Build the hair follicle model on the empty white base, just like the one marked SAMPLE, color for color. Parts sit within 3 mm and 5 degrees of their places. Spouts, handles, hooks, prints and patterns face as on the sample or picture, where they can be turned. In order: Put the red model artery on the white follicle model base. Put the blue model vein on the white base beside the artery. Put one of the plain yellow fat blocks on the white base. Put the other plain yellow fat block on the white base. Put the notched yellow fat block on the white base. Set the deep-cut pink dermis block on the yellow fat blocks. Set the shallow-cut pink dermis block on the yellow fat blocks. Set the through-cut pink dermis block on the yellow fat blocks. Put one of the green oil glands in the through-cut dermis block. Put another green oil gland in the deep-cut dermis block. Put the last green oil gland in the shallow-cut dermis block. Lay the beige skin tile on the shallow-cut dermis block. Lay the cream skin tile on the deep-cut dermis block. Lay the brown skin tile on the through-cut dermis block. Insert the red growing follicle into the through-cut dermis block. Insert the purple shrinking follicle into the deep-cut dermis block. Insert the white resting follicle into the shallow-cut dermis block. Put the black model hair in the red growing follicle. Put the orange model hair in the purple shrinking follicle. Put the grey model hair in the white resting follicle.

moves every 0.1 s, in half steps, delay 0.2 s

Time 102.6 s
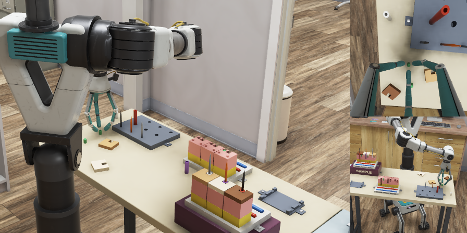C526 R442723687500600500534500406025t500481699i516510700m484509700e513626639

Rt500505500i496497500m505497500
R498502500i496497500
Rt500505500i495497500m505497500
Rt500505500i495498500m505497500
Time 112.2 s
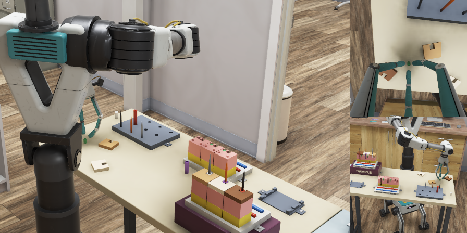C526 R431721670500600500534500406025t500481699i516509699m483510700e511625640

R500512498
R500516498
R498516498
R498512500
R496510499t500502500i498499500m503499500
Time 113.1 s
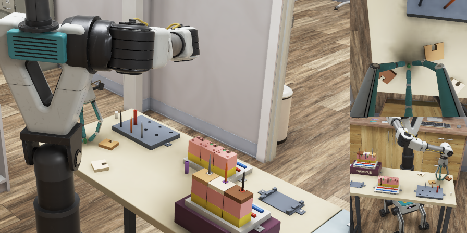C526 R431725670500600500534500406021t500483699i515508699m486509700e510628639

Rt500504500i496497500m505498500
Rt500504500i496497500m505498500
Rt500500501i499500500m501500500
Rt500503499i494497498m506497498
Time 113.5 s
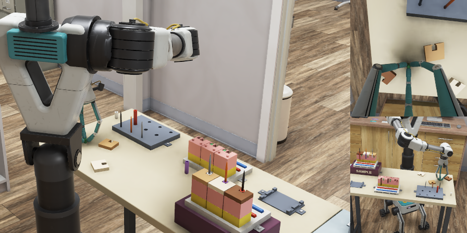C526 R431725670500600500534500406010t500488699i510505700m491505700e510628639

Ri494497497m506496497
Rt500505498i493496497m507496497
hold
hold
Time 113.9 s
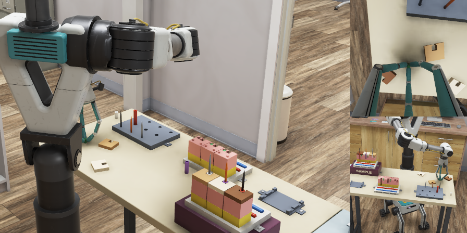C526 R431725670500600500534500406008t500489699i509505699m492505700e510628639

R498494498
R498486498
R505472497
R515458494
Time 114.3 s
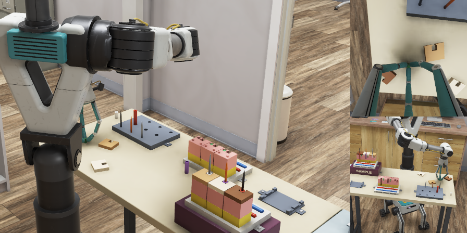C526 R431725670500600500534500406008t500489699i509505699m492505700e511628639

R538442488
R564428480
R598418470
R624412464
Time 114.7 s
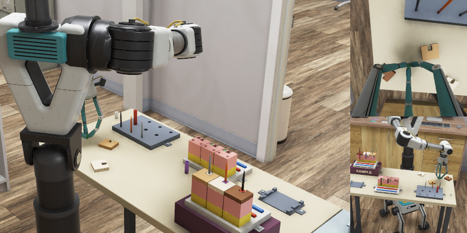C526 R434718669500600500534500406008t500489699i509505699m492505700e517623638

R643418459
R649428456
R652446454e629454398
R652462454
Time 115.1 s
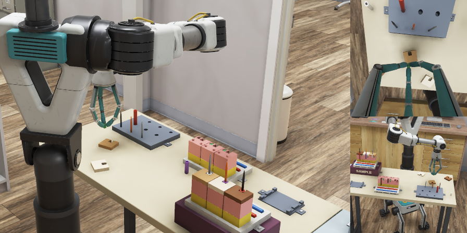C526 R452706665500600501534501406008t500489699i509505699m492505700e533616631

R652476454
R651486456
R651494456
R651498456
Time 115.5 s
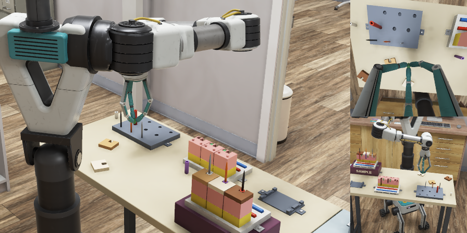C526 R481698656499600500534501406008t500489699i509505699m492505700e557609608

R652498454
R649498456e557486364
R635498460
R615498467
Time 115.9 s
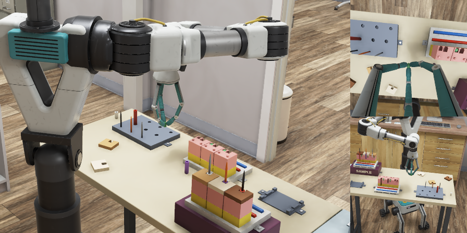C526 R506698649499600500534500406008t500489699i509505699m492505700e569608585

R584504473
R556512483
R528518490500500498500
R511520496
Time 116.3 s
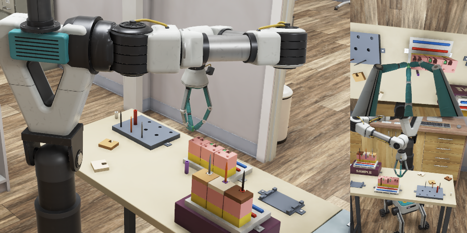C526 R524698644499600500534500406008t500489699i509505699m492505700e573607573

R500514498
hold
hold
hold
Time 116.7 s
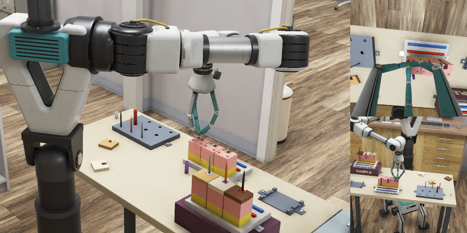C526 R528702643500600500534500406008t500489699i509505699m492505700e574607570

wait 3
R496500499
R494504499
R494506499
R496508497
R498508498
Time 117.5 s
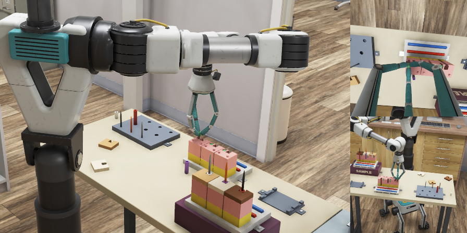C526 R528702643500600500534500406008t500489699i509505699m492505700e573608571

R498508498
R498506500495500505500
R500504500492500509500
R500502500492500509500
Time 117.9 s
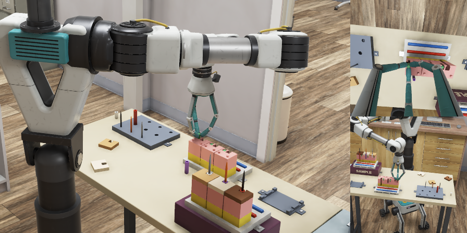C526 R528704643500600500534500406008t500489699i509505699m492505700e573608571

hold
hold
hold
hold
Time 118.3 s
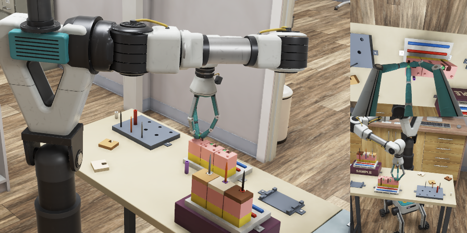C526 R528705643496600496534498406008t500489699i509505699m492505700e573609572

Rt500504499i496498499m504497499
R498496500t500501500i499499500m501499500
Rt500499500i501500500m499500500
Rt500499500i501501500m499501500
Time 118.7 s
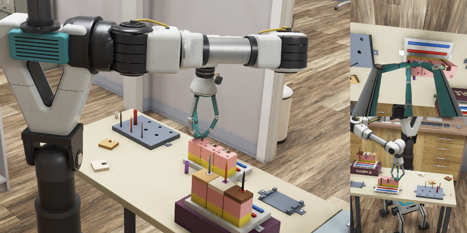C526 R528705643496600496535498406008t500489699i509505700m491505700e573609572

Rt500498500i502501500
Rt500497500i502501500m498501500
Rt500496500i503502500m496502500
hold
